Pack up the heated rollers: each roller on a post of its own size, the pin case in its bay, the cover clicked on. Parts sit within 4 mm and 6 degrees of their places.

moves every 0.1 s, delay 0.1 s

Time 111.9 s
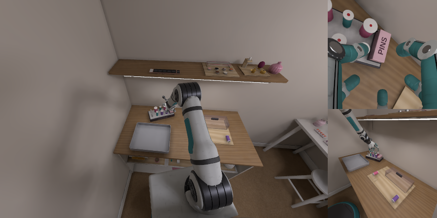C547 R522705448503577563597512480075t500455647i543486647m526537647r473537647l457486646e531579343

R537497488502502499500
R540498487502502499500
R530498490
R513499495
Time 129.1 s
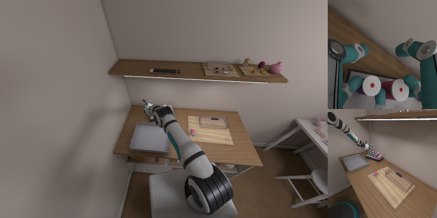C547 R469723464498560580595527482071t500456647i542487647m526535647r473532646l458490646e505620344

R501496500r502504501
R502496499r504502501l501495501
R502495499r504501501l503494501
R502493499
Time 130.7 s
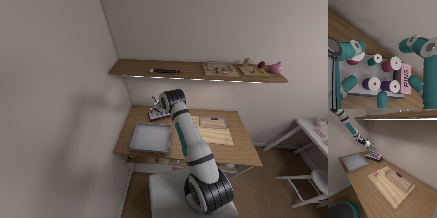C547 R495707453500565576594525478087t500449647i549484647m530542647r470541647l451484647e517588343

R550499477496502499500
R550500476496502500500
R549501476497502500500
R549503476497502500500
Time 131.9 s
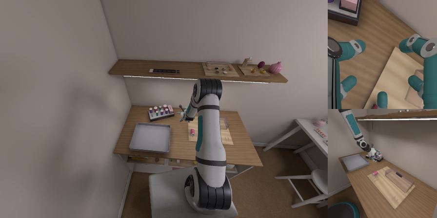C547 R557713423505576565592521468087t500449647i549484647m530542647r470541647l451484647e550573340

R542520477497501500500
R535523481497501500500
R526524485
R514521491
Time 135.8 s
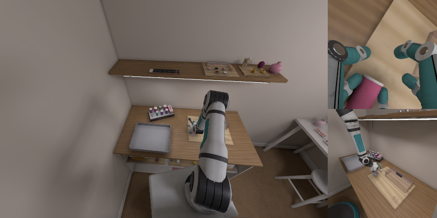C547 R577742410507579561592519465066t500460647i539487647m524533647r476534647l461487647e566594347

R500491499l500503499
R500487499
R500483499r499496499l501503499
R500480500
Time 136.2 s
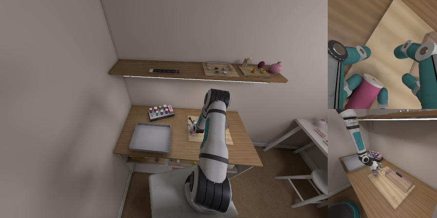C547 R577738409507579561592519465066t500460647i539487647m524533647r476534647l460487647e566591346

R500480499l502503499
R500482499
R500487499l503504499
R500492500
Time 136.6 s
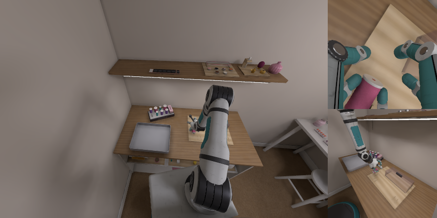C547 R577731409507579561592519465066t500460647i539487647m524533647r476534647l460487647e565584343

hold
R500499499
hold
Rl503504500
R500498499r500495500
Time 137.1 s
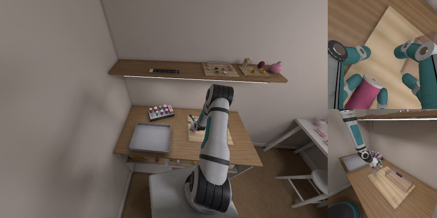C547 R577730410507579561592519465066t500460647i539487647m524533647r476534647l460487647e565583343

R499493500l504504499
R496486501r500495499
R489478505501500500500
R480473509503499500500
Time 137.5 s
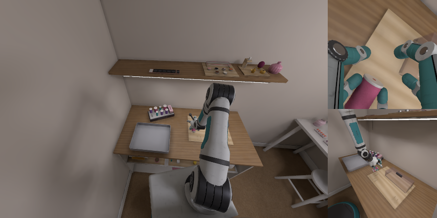C547 R577727410507579561592519465066t500460647i539487647m524533647r476534647l461487647e564580342

R470472514504499499500
R463473518505499499500
R458476521507498499500r500495499
R456479521507498500500l503505499
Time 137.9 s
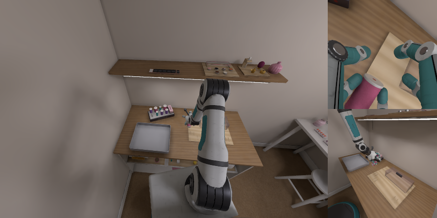C547 R565716416507575565593520468066t500460647i539487647m524533647r476534647l461487647e555573340

R455482520507498500500
R454484521508498500500
R454486521508498500500r499494499
R454488520508498499500
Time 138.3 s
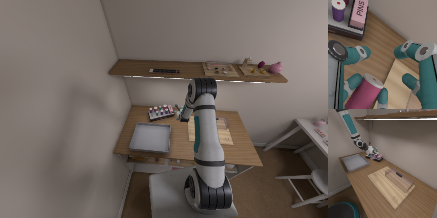C547 R545708426505568573593522472066t500460647i539487647m524533647r476534647l461487647e543571339

R454489520508498499500
R453490520508498500500l502505499
R453491520508497500500
R453492520508497500500
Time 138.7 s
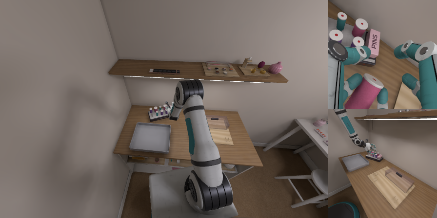C547 R522702437504558582594525479066t500460647i539487647m524533647r476533647l461487647e531574340

R453494520508498500500
R452495519508498500500
R452497519508498501500
R453498519508497501500
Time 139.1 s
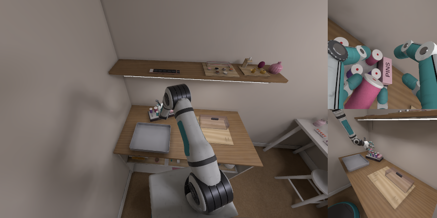C547 R501700446501548588595526485066t500460647i539487647m524533647r476533647l461487647e519581341

R453502518508497500500l502506499
R454504518508498500500
R459508515507498501500r500494499
R468511512506498501500l503506499
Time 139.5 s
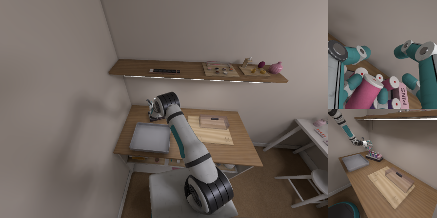C547 R480701454498538593596528491066t500460647i539487647m524533647r476533647l461487647e509593342

R481513507
R491512503r500493499
R497506500
hold
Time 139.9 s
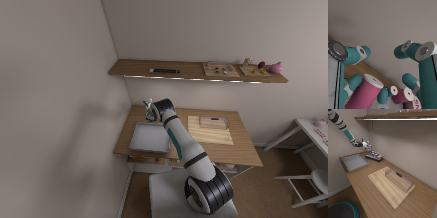C547 R472707457497534594596529493066t500460647i539487647m524533647r476533647l461487647e504605342

hold
hold
R502499500
hold
R502500499r499493498
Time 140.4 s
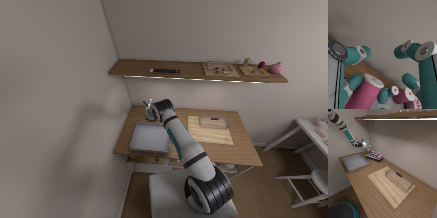C547 R472707458497534594595529493065t500460647i539487647m524533647r476533647l461487647e504605343

R502503500l504506498
R502506500500501501500
R502508501
R502509499
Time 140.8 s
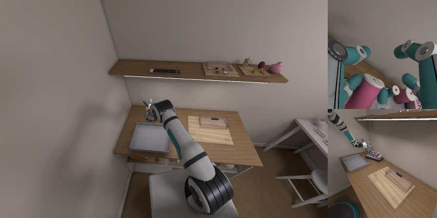C547 R473709458497534594595529493065t500460647i539487647m524533647r476533646l461487646e504607343

R502509497r499493499
R502508496
R501505497
R501504497
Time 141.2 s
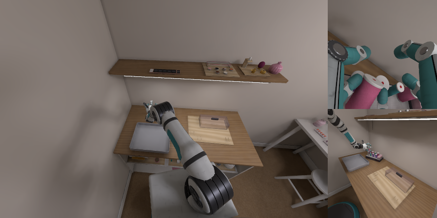C547 R473713457497534594595530492066t500460647i539487647m524533647r476533646l461487646e504611343

R501503497l503506499
R501500495
R502496492
R502493488499501500500
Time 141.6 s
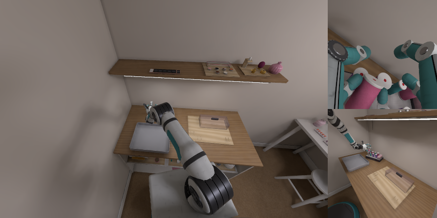C547 R473715457497534594595530492066t500460647i539487647m524533647r476533646l461487646e503612343

R502494486498501500500
R502497487494500500500
R502501489489500500500l502506500
R502505493485500499500
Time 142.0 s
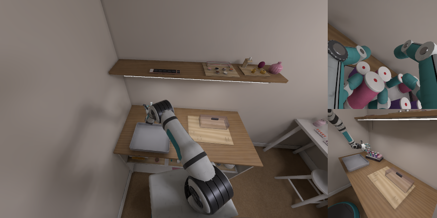C547 R473713451498538593595529491065t500460647i539487647m524533647r477533646l462487646e503605342

R501507498483500499500r498493499
R501510502483500500500
R501511503487500500500l502507499
R501513502490500500500
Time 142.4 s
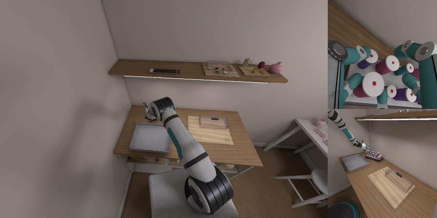C547 R473717450498558581595526484065t500460647i539487647m524533647r476533646l461487647e504601342

R501514502490500500500
R501510502492500500500l502507498
R501504501r498494499
Rl503507498
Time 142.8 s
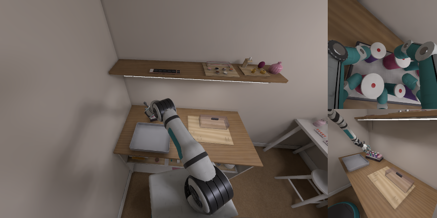C547 R473724451498569572595523480065t500460647i539487647m524533647r476533646l461487647e505605343

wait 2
Rl504507499
R502499499
R503499499
hold
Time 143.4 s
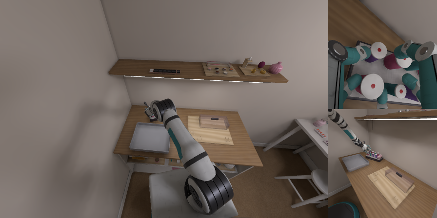C547 R473724451498570572595523480065t500460647i539487647m524533647r476533646l460487647e505605343

hold
Rr500494500l505508498
Rr500495500
Rt500498500i502500500m501502500r499496500l504508498
R502498500t500495500i505498500m503504500r497499499l500506498
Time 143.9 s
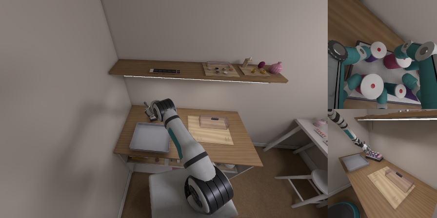C547 R473724451498570572595523480066t500460647i539487647m524533647r475533647l460487647e505605343

Rt500492500i508497500m505507500r494503499l496505499
R502497501t500490500i510497500m506509500r491507499l491503499
R502497501r492508499l491502499
R502497501r495507500l493501500
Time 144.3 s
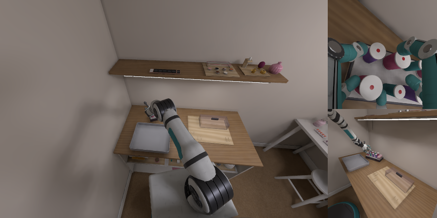C547 R473723451498570572595523480080t500452647i546485647m528539647r470536646l455488646e506605343

R502497500t500498500r500504500l495500500
R501497500r502502501
R501497500l498500500
R501496500r502500500l501498500
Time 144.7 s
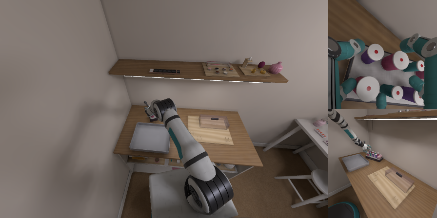C547 R473723452498570572595523480091t500447647i550484647m531543647r467543646l447488646e506605343

R501495500l502496501
R501493499
R502490498
R502487499l501499500
